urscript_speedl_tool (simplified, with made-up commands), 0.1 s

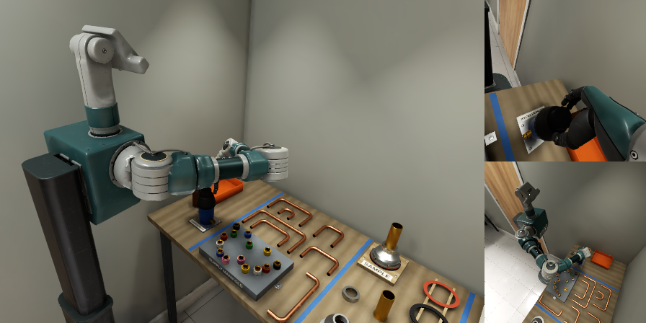R -115 707 1065, 0 100 -1, -99 0 17, 56, tips 15 10 125, 24 82 126, 6 82 126, -10 40 59, -22 42 53. Base. Camera 1711, 2 47 88, 100 -5 0

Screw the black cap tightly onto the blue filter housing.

speedl(in_tool([0.000, 0.000, 0.000, 0.01, 0.01, -2.00]), a=5)
rq_move(103)
set_thumb([0.000, 0.000, 0.000])
set_index([0.000, 0.000, 0.000])
set_middle([0.000, 0.000, 0.000])
set_ring([0.000, -0.002, 0.009])
set_little([0.000, 0.001, -0.015])
set_base([0.000, 0.000, 0.00])
